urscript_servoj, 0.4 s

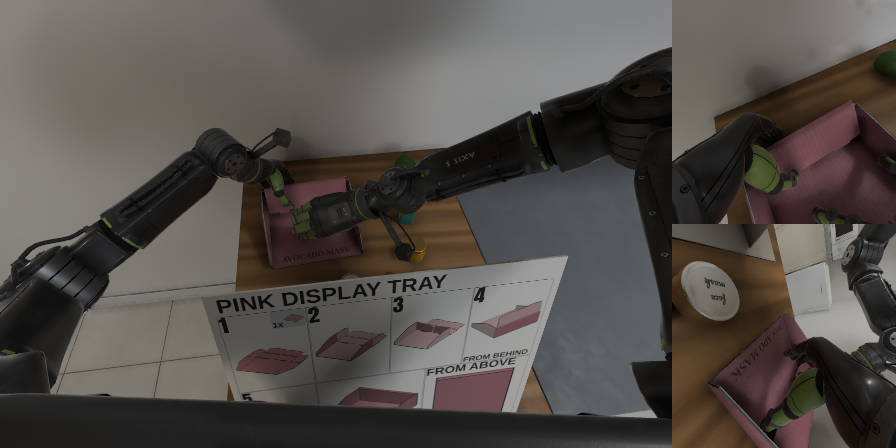R joints 98 17 -134 99 -16 0 59, 458 40 33, 50 22 -84, -41 91 -1, 96, tips 15 -12 123, 21 102 125, 4 105 126, -13 104 122, -28 101 104. L joints 44 35 -50 93 50 -70 57, 532 123 32, -21 -41 -89, -96 -8 26, 40, tips 15 -19 124, 21 -73 125, 4 -74 125, -12 -74 121, -28 -75 110. Torso joints 458. Base. Head 2 56. Camera 95 3 575, 56 2 -83, 3 -100 0
servoj([1.7092, 0.3015, -2.3449, 1.7283, -0.2716, -0.0011, 1.0365]) # right
rq_move(0) # right
set_thumb([0.015, -0.012, 0.123]) # right
set_index([0.021, 0.102, 0.125]) # right
set_middle([0.004, 0.105, 0.126]) # right
set_ring([-0.013, 0.104, 0.122]) # right
set_little([-0.028, 0.101, 0.104]) # right
servoj([0.7680, 0.6065, -0.8640, 1.6153, 0.8711, -1.2141, 0.9889]) # left
rq_move(150) # left
set_thumb([0.015, -0.019, 0.124]) # left
set_index([0.021, -0.073, 0.125]) # left
set_middle([0.004, -0.074, 0.125]) # left
set_ring([-0.012, -0.074, 0.121]) # left
set_little([-0.028, -0.075, 0.110]) # left
set_torso([0.458])
set_base([0.000, 0.000, 0.0000])
set_head([0.0343, 0.9729])

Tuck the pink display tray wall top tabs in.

servoj([1.7503, 0.3367, -2.3401, 1.7656, -0.1474, -0.0441, 1.1483]) # right
rq_move(83) # right
set_thumb([0.015, 0.009, 0.124]) # right
set_index([0.021, 0.087, 0.125]) # right
set_middle([0.004, 0.083, 0.125]) # right
set_ring([-0.013, 0.085, 0.122]) # right
set_little([-0.028, 0.079, 0.109]) # right
servoj([0.7673, 0.6068, -0.8642, 1.6157, 0.8704, -1.2130, 0.9889]) # left
rq_move(208) # left
set_thumb([0.016, -0.033, 0.121]) # left
set_index([0.021, -0.065, 0.124]) # left
set_middle([0.004, -0.070, 0.124]) # left
set_ring([-0.012, -0.068, 0.121]) # left
set_little([-0.028, -0.070, 0.110]) # left
set_base([0.000, 0.000, -0.0001])
